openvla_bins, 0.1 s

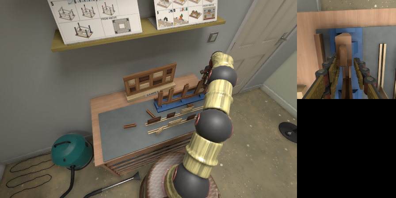R 477 -119 1086, 1 61 79, 32 75 -58, 31. Camera 945, 0 -61 -79

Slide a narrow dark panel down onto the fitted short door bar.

129 121 119 128 128 128 60
